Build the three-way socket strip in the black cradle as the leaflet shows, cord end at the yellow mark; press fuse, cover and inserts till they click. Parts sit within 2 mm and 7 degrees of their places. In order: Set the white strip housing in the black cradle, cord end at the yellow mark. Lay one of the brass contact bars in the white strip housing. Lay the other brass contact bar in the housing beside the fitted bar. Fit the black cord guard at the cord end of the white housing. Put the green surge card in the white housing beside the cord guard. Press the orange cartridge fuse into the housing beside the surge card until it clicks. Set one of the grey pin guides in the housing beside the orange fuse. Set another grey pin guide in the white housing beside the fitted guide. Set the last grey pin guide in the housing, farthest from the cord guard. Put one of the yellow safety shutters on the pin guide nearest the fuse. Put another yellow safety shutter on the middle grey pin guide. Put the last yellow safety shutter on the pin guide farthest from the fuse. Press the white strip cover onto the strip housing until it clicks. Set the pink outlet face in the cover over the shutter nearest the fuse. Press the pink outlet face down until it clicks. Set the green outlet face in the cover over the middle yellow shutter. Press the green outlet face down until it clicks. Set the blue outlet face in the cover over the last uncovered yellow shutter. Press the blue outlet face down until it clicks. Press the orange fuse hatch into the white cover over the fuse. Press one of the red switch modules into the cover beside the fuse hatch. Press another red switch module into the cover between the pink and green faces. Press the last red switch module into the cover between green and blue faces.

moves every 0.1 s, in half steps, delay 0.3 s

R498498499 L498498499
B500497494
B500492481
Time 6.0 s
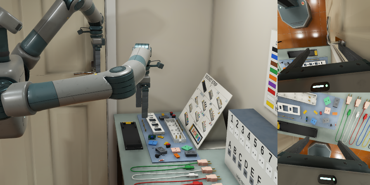C517 R504646657500600500519500402128e484589575 L443626771500600500481500598128e425526694

B500486467
B499485464
B500489476
B500496488
B502502488
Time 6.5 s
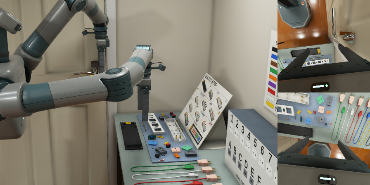C517 R505646648500600499514499401128e482589566 L450627765500600499486501599128e428526688

B504505477
B506506464
B508506452
B510507442
B511508433
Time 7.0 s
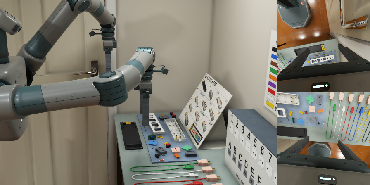C517 R507646633500600500506500400128e478589555 L462626754500600499495501600128e433526680

B512509427
B513510422
B514510419
B514510417
B513510418
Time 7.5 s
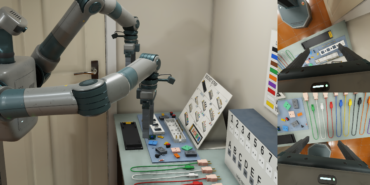C517 R510646601500600500483500401128e464589533 L494626729500600500517500599128e448526666

B513510420
B512509425
B511508432
B510507441
B508506450
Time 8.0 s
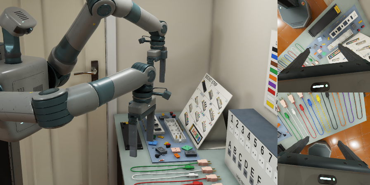C517 R503646561500600500455500411128e440589510 L524626689500600500545500589128e462526642

B506505461
B504504473
B503502486
hold
hold
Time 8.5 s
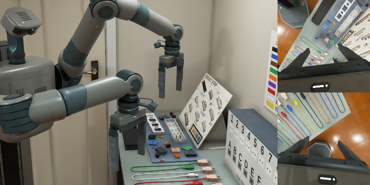C517 R493646538500600500440500420128e419589498 L536626659500600500560500580128e467526623

hold
hold
hold
R498496500 L498496500
R498488500e502492501 L498488500e505494497
R498476500e502480501 L498476500e505482497
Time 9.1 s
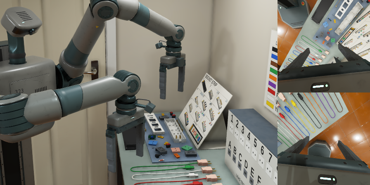C517 R492646536500600500439500421128e417589497 L537626657500600500561500579128e467526620

R498462500e502466501 L496460501e505466497
R496450501e502456501 L496450501e505456497
R496438501e502446501 L496438501e503448497
R496428501e503438503 L498428500e500444498
R498430500e503440503 L498430500e501446498
R498436500e503444503 L498436500e503448497
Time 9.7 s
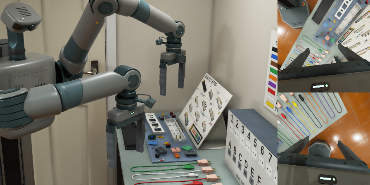C517 R492641536500600500439500421128e417584497 L537621657500600500561500579128e467521620

R498442500e502448501 L496442501e505450497
R498444500e502448501 L498444500e505450497
R498446500e502450501 L498446500e506450499
R498444500e502448501 L498444500e504450499
R498446500e502450501 L496446501e506450499
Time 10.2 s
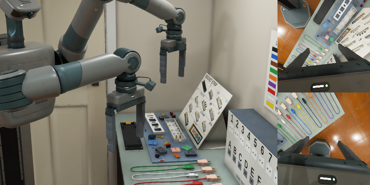C517 R492628536500600500439500421128e417571497 L537608657500600500561500579128e467509620

R498444500e502448501 L496442501e505450497
R496444501e502448501 L496442501e505448497
R496442501e502448501 L498442500e505448497
R496442501e502448501 L498444500e506448499
R498444500e502450501 L498446500e506450499
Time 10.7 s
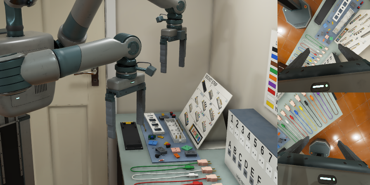C517 R492618536500600500439500421128e417560497 L537598657500600500561500579128e467498621

R498444500e502450501 L496444501e505450497
R498442500e502448501 L496442501e505450497
R498442500e502446501 L496442501e505450497
R496444501e502448501 L498444500e505450497
R496450501e502450501 L498448500e508452498
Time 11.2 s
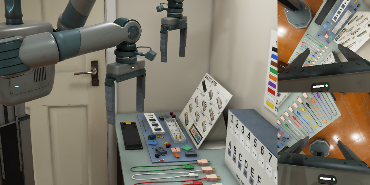C517 R492605536500600500439500421128e417549497 L537585657500600500561500579128e467486621

R496458501e502456500 L498456500e510454498
R498468500e502468500 L498468500e510464498
L496482501
hold
hold
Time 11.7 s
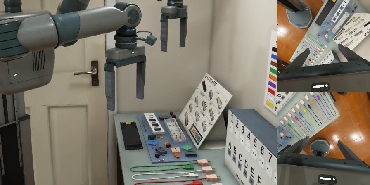C517 R492595536500600500439500421128e417538497 L537574657500600500561500579128e467475621

L498496500
hold
hold
L499520515500490500460
L502546526500480500460
L506582544500464500460
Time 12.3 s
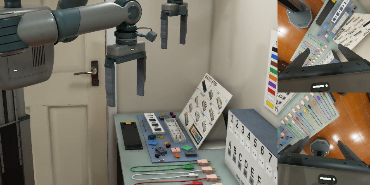C517 R492593536500600500439500421128e417535497 L537573657500600500561500579128e467472621

L510602553500452500472e578548506
L510616561500440500500e589558510
L511620563500434500500e594564515
L509620566500426498500e596574514
L509620566501422498500e594582517
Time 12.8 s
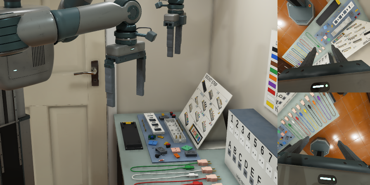C517 R492593536500600500439500421128e417535497 L539586664500600500544500590067e475477621

L509620564501418498500e593588519
L509622564502416500500e592594524
L509622564500414500500
L509622564500412500500
R496498501 L509622564500412498500
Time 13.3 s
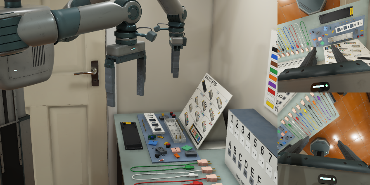C517 R492593536500600500439500421128e417535497 L541611677500600500492500600067e494491625

L509620564501412498500e571608539
L509620564501412498500e566610546
L509620564501414498500e561612549
L509620564500416498500e555614551
L511620563501420498500e548614554
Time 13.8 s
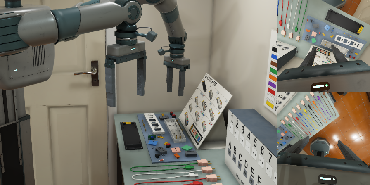C517 R492593536500600500439500421128e417535497 L544637690499600500434500575067e512512633

L511620563500424500500e542618558
L511620563500428500500e535616560
L508616562500434498500e527610561
L507610558501442498500e519618547
L508594550501454498500e508616527
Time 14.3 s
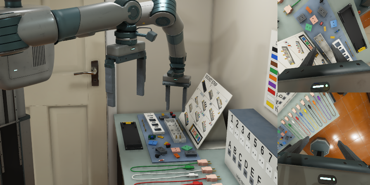C517 R492593536500600500439500421128e417535497 L546663703499600500404499527067e523535644

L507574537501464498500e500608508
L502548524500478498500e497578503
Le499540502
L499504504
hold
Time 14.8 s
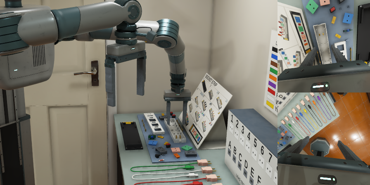C517 R492593536500600500439500421128e417535497 L548684714499600500401499490067e527558653

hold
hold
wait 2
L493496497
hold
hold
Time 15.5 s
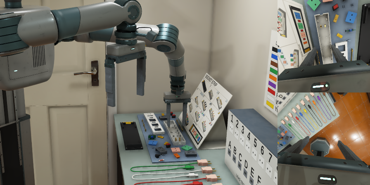C517 R492593536500600500439500421128e417536497 L549685715500600500401500487067e527563654

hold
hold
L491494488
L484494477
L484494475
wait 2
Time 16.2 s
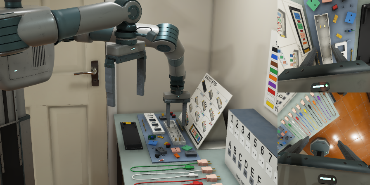C517 R492593536500600500439500421128e417536497 L548685714500600500401500487067e527562654

hold
hold
L498512499e495528487
L499526496502500500500e491550480
L499540496e486568477
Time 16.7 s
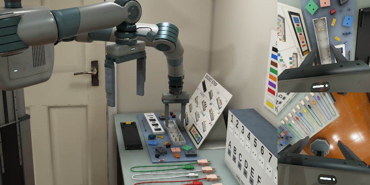C517 R492593536500600500439500421128e417536497 L546685711500600500401500487067e526561651

L498544499e485572481
L496544499e484572485
L496540499e488562493
L498530500e491542498
L498520500e494528499
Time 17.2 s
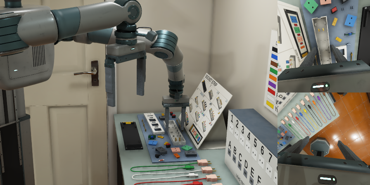C517 R492592536500600500439500421128e417535497 L547690711500600501401500487067e525570648

hold
hold
hold
hold
L498500499500500500485
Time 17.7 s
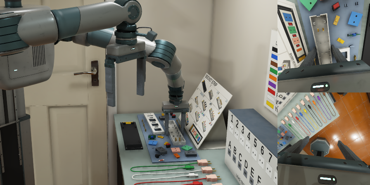C517 R492592536500600500439500421128e417535497 L546697711500600500401500487067e523578647

hold
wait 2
L498498499
L494478499500492500500
L488456501500482500500
L472442504500460500500
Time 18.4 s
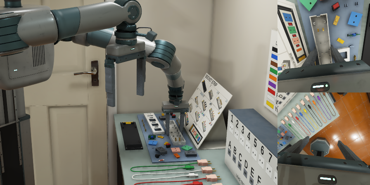C517 R492593536500600500439500421128e417535497 L546697711500600500401500487057e523578647

L454446507500438500500
L444460507500422500500e508454500
L441474510500416500500
L443484509500414500500
L445488511500414500500
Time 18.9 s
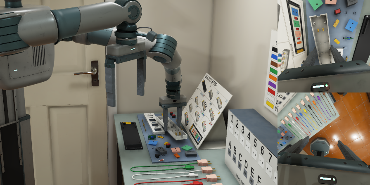C517 R492593536500600500439500421128e417535497 L543690711500600500405500470057e524572645

L447490509500414500500
L447492509500416500500
L448494508500416500500
L452496507500416500500e507476529
L452498507500414500500
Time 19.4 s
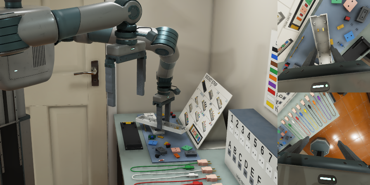C517 R492593536500600500439500421128e417536497 L531686713500600500445500417057e525565648

L452498507500414500500
L450498508500414500500
L450496508500416500500
L452496505500416500500
L450496508500416500500
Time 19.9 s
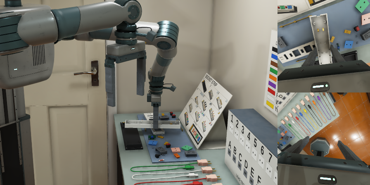C517 R492593536500600500439500421128e417535497 L522686715500600500503500400057e527560654

L452496507500414500500
L448498508500414502500
L448498508500414500500
L448498506500416500500
L445498509500416500500
